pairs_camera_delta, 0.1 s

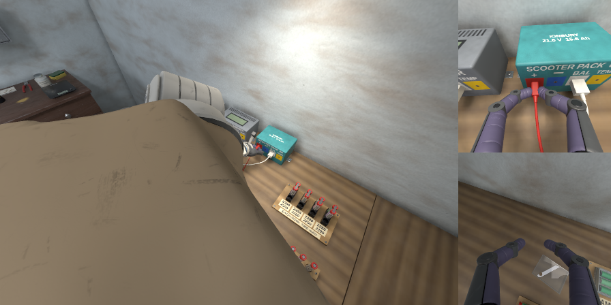R 496 582 172, 60 66 44, -35 72 -60, 31, tips 0 -24 146, 0 24 146. L 138 -24 869, 52 -8 85, 76 50 -41, 5, tips 0 12 143, 0 -10 143. Base. Head 75 50. Camera 1524, 0 -64 -76

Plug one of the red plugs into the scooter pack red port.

R: position x=+0 y=+0 z=+0 rotation rx=-0.1 ry=+0.0 rz=+0.0 grip=+1 thumb thumb_x=+0 thumb_y=+1 thumb_z=-1 index index_x=+0 index_y=+0 index_z=+0 | L: position x=+3 y=-5 z=+2 rotation rx=+0.3 ry=+0.2 rz=-0.4 grip=-5 thumb thumb_x=+0 thumb_y=-34 thumb_z=-23 index index_x=+0 index_y=+46 index_z=-39 | base forward=+0 left=+0 turn_left=+0.0
